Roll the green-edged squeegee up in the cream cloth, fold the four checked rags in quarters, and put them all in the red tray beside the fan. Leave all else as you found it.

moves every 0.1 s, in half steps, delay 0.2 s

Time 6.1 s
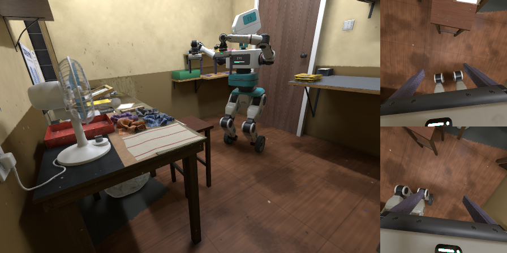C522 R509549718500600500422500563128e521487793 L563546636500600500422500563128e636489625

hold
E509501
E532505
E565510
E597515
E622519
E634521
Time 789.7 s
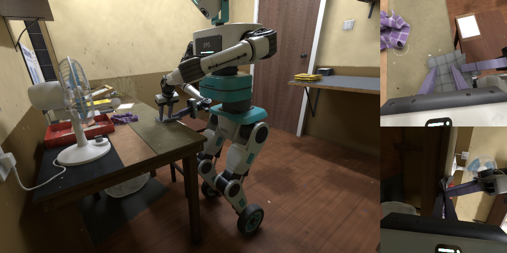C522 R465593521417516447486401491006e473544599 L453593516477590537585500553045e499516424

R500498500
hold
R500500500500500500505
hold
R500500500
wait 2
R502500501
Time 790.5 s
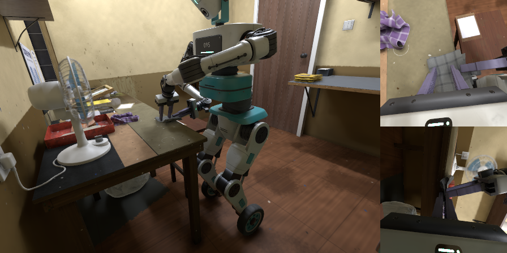C522 R465594521417516447486401491005e473544599 L453593516477590537585500553045e499516423

hold
R500500500
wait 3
L502500494
L504492491
L502482488
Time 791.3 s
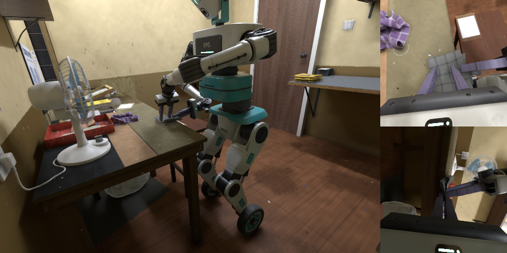C522 R465594521417516447486401491005e473544599 L453593516477590537585500553045e499516424

L503472486501500498500
L511466466501498498500
L519464445501496498500
L522464431501494496500
L524464426501492496500e531470430
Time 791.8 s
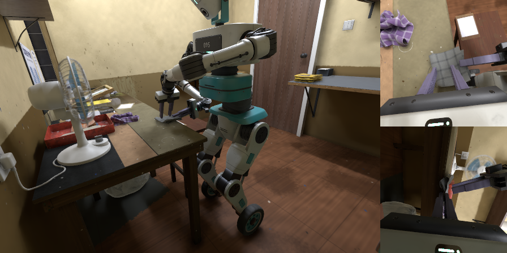C522 R465594521417516447487401492005e473544599 L455586509477590536584500554045e500513418

L527468423501492496500
L529472423502492494500
L532478422501490492500
L532484420501488492500
L532486420501488492500
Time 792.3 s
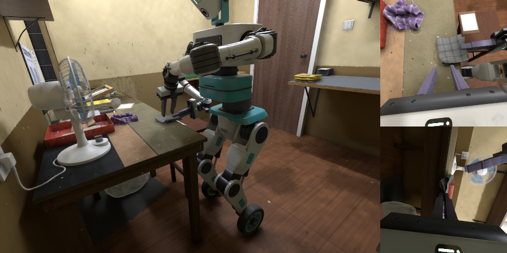C522 R465594521417516447487401491005e473544599 L463577488477590536579495561045e509506399

L532486422501490492500e556482448
L525488439500492494500
L517492460500494496500
L508496479
L502500494
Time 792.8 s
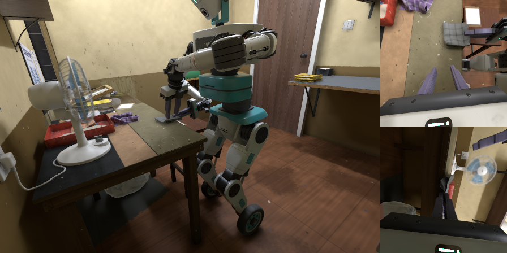C522 R465594521417516447487401491005e473544599 L470574469479591535572490568045e524502383

hold
hold
hold
R502492501 L502500494500498500500
R502484501 L504500489
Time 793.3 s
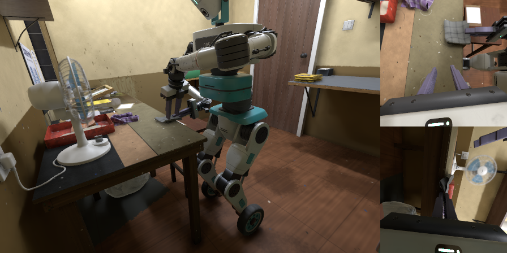C522 R465594521417516447487401491005e473544599 L471573467480592535572490569045e526502382

R502472501500498500500 L508500484501498498500
R499464502499496502500 L510500480501498498500
R493460502499492502500 L509500476501498498500
R485456501497488501500 L511500476499498497500
R471454504497484501500 L510500478498496499500
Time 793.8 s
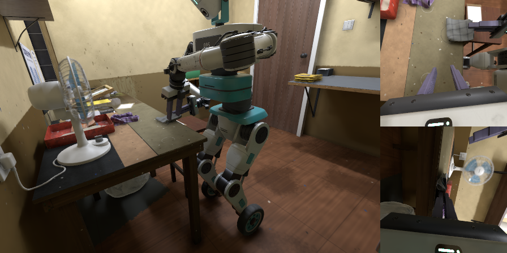C522 R465587522418516445487401491005e472541601 L473573463480592535571489570045e529502380

R461454507497482503500 L508500478
R456454509499482504500 L509500476501498498500
R454454508499482504500 L511500476501498498500
R454456504497484501500 L510500478499498497500
R451460499497488501500 L510500478499498497500
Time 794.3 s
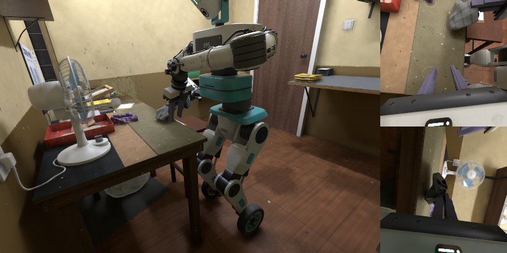C522 R456574523427514433490401491005e466520609 L475573457480592534569488572045e535502376

R449460494499490502500 L509500476501496498500
R447462493500490500500 L509500476
R443466493503492499500 L510500478500498500500e520492493
R438472494503494499500 L510500478499498497500
R431478495503498499500 L510500478499496497500
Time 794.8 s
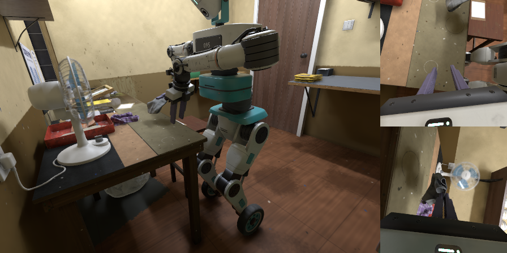C522 R442563522435513425491401491005e467497614 L478573450480592534567487573045e542502373

R424484497503502497500 L509500476
R424486497504502495500 L509500476500498500500
R425486495506502496500 L510500478501498498500
R423486494506504496500 L510500478499498497500
R424490493506506496500 L508500478499498497500
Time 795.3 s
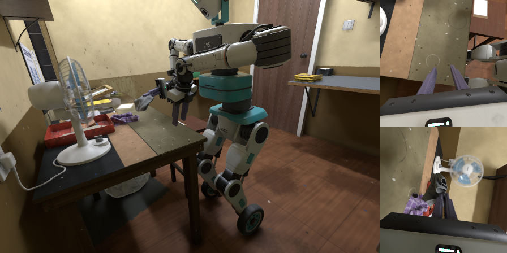C522 R422558521437517424489401488005e471486616 L481573444481592533565487575045e548500371

R423492490506510496500 L508500478500496500500
R422494486507512494500 L509500476500496500500
R425494484507512494500 L511500476
R424496486507512494500 L510500478499498497500
R424496486507514494500 L510500478
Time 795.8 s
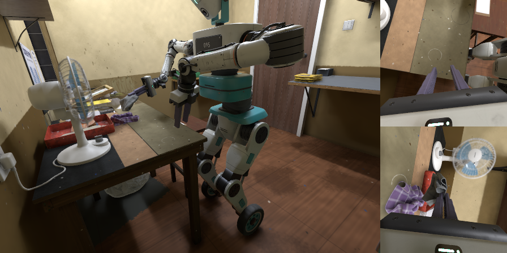C522 R401556518432524430483403483005e470488615 L484573438481593532562486577045e554500370

R424494486507514494500 L508500478501498498500
R425496483507512494500 L509500476501496498500
R426500481504510495500 L511500476
R427502477504508495500 L510500478499498497500
R428504471504506495500 L510500478499498497500
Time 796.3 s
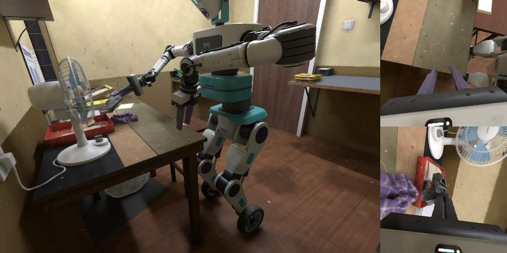C522 R380554513427531440476405480005e464497612 L486573431482593532560485578045e560500368

R430504469503506497500 L509500476500496500500
R430504469503506497500 L511500476500496500500
R430506469504506495500e456522451 L510500478
R430506469504506495500e454514446 L510500478499498497500
R430504469503506497500e457510445 L511500476e516492502
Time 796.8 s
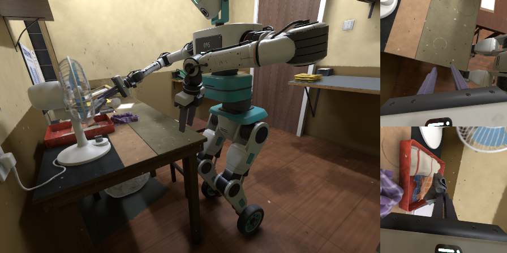C522 R360555505425536445471407479005e454510603 L489573425482593531558485580045e566500368

R430504469503506497500e458508441 L508500478501498498500e518492503
R430504469504508495500 L508500478501496498500e515494499
R432506470505506493500 L510502478
R444512472509504488500 L511500476
R457520477513504482500 L509498476498498499500
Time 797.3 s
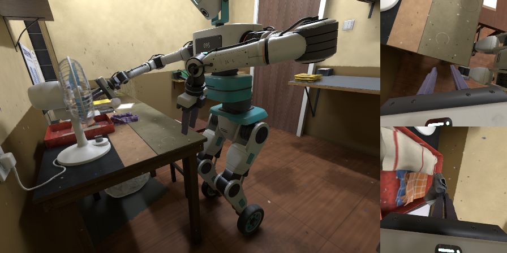C522 R340556496423541450466409478005e442513587 L492573419483594530556484581045e571499368

R465522480516502476500 L508500478499496497500
R466522483516500474500 L508500478501496498500
R468522484519502473500 L511500476
R471520481516502474500 L510500478501498498500
R477516483512500479500 L507500481
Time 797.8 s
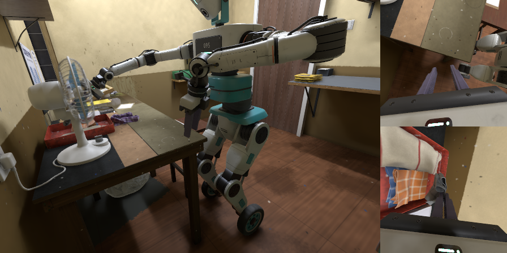C522 R328562491432560458449420468005e432505567 L494573413483594530554483583045e576499368

R486514491509500486500 L504500489498498499500
R494508498505500493500 L504500495
hold
L500500500
R500502500
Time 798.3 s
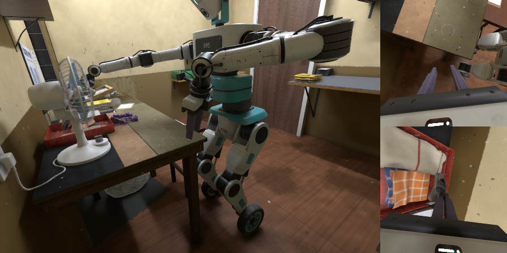C522 R324565487442573463438432461005e430505545 L496573409483594529552484584045e579499368

hold
hold
hold
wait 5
R497514501
R497526501
